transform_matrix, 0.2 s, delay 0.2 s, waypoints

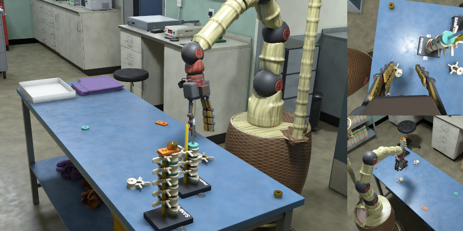R 433 271 164, -10 18 -98, 90 44 -1, 65. Base. Camera 923 1625 749, -25 -90 -35, -96 26 2
matrix: -0.428 0.899 -0.097 0.433 0.880 0.438 0.185 0.271 0.209 -0.007 -0.978 0.164; gripper: 0.065
base: 0.000 0.000 0.000

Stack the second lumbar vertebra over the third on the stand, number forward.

matrix: -0.844 0.503 -0.188 0.434 0.493 0.864 0.099 0.238 0.212 -0.009 -0.977 0.149
base: 0.000 0.000 -0.001
